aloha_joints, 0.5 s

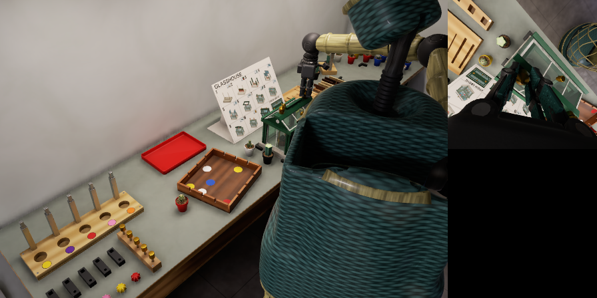R joints 100 -2 72 72 -74 -76 159, 769 263 249, 0 -1 -100, -100 -4 0, 23. Torso joints 805. Base. Camera -807 84 1134, 74 27 -62, 34 -94 0
[1.753, -0.040, 1.258, 1.262, -1.300, -1.335, 2.773, 0.20, 0.805, 0.000, 0.000, 0.000]

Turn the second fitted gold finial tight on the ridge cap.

[1.756, -0.036, 1.257, 1.271, -1.303, -1.328, 2.865, 0.00, 0.806, 0.000, 0.000, 0.000]
